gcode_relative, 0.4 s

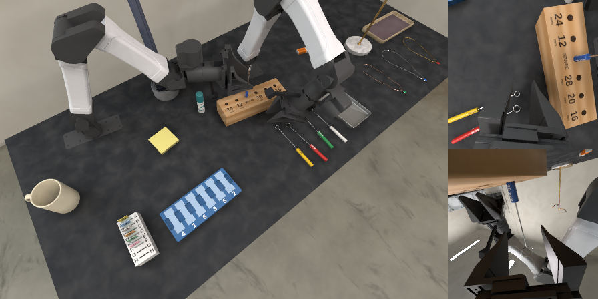R 208 241 941, 37 93 -1, -93 37 -1, 65. L 327 263 874, -20 -38 -90, -91 41 3, 35. Camera 646 -73 1484, -40 21 -89, 45 89 1

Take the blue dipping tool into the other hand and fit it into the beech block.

T1 G91 G1 X-8.6 Y-26.5 Z53.4 A-1.6 B0.2 C-0.8 S65.2
